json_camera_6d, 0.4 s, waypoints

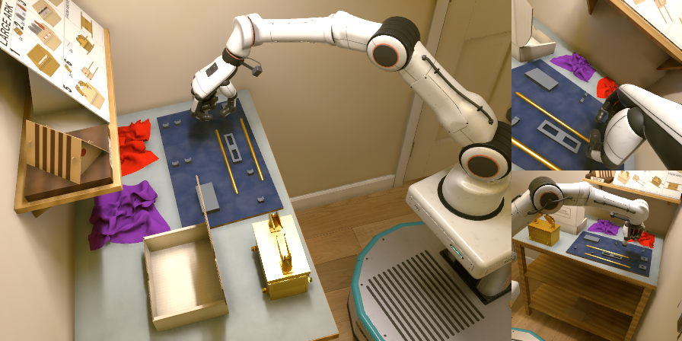R -121 -161 1510, 8 67 74, -95 27 -15, 8, tips 25 45 155, 25 88 157, 9 62 105, -14 57 94, -31 56 85. Camera 1136, -6 -65 -76
{"arm": {"position": [-0.121, -0.161, 1.510], "rotation": [0.301, 0.690, -0.658, -0.951, 0.272, -0.149], "gripper": 0.008, "thumb": [0.025, 0.045, 0.155], "index": [0.025, 0.088, 0.157], "middle": [0.009, 0.062, 0.105], "ring": [-0.014, 0.057, 0.094], "little": [-0.031, 0.056, 0.085]}}

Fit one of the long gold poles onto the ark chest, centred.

{"arm": {"position": [-0.127, -0.128, 1.590], "rotation": [0.306, 0.707, -0.638, -0.950, 0.271, -0.155], "gripper": 0.008, "thumb": [0.025, 0.045, 0.155], "index": [0.024, 0.087, 0.157], "middle": [0.009, 0.062, 0.106], "ring": [-0.014, 0.057, 0.095], "little": [-0.030, 0.056, 0.085]}}
